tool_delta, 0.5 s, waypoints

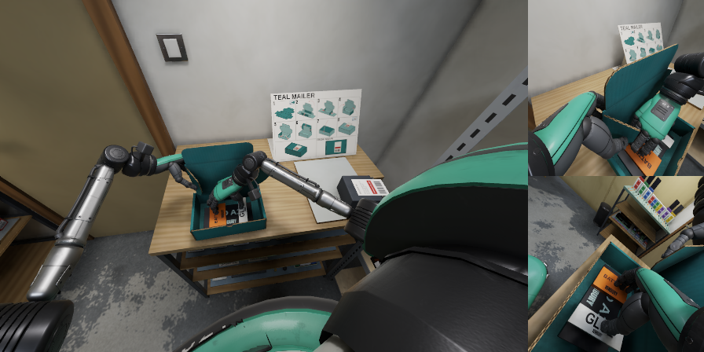R -117 550 354, 1 100 0, -98 1 -19, 71, tips 15 4 125, 21 90 126, 4 90 125, -12 90 122, -27 91 109. L -207 446 394, 60 79 -16, -24 -1 -97, 40, tips 15 -17 124, 20 -73 124, 5 -70 125, -13 -67 122, -28 -69 110. Base. Head -29 46. Camera 1418, 1 73 68, 100 -1 0

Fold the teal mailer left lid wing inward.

R501498505500500500497t500503500i500500500m499500501r500500500l499501500 L458547472516497479505t500500501i500496501m499493501r500490499l500490499 B500500500
